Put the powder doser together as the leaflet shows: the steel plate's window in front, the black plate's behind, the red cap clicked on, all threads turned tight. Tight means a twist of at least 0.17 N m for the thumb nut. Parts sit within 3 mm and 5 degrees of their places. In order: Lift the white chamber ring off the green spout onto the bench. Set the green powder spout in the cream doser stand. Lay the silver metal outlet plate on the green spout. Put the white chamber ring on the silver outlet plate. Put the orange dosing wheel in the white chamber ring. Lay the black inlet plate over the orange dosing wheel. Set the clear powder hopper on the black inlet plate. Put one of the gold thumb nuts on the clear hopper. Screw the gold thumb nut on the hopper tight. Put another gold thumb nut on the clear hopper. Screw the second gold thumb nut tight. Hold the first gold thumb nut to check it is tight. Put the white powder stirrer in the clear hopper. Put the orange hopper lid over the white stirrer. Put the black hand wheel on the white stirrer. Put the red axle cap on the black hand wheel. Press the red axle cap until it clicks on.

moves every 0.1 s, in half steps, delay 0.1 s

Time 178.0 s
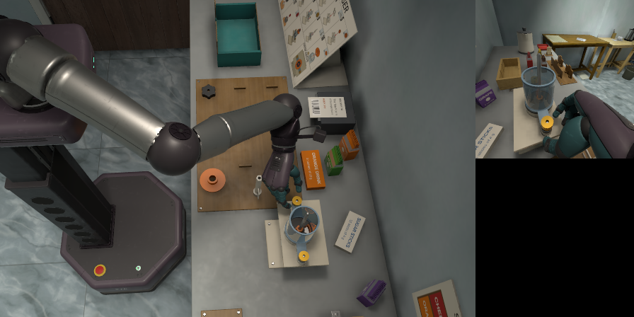C565 R544752339541587472445499417023t515520624i515574625m506544574r490540566l478539560e477667330

R557498527
R558498496
R546498468
R530498452e497508499
R504498440
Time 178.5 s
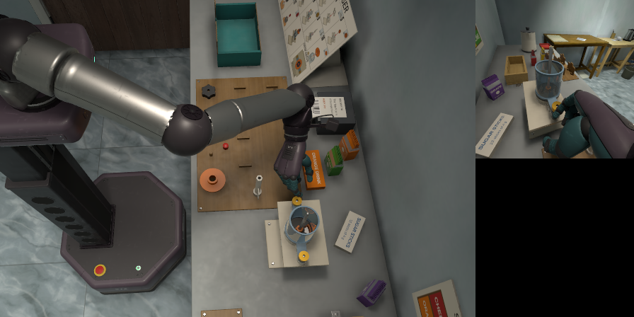C565 R553752346541587471444499417022t515520624i515571625m506544574r490540566l478539560e481669340

R477500437
R448500458i500503500
R433498488
R434498529
R453498558i500499500
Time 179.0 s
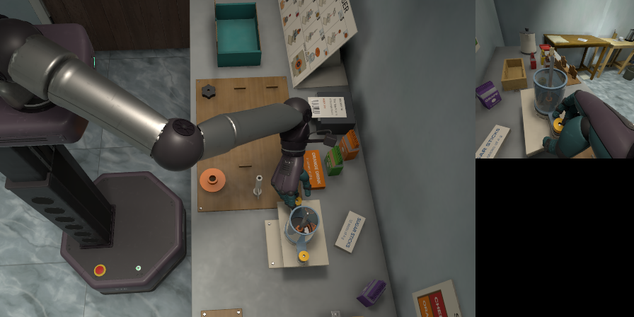C565 R548752336541587472445499417023t515520624i515574626m506544574r490540566l478539560e477668331

R494500569i500499500
R534500559
R557500527
R558498496
R546498468
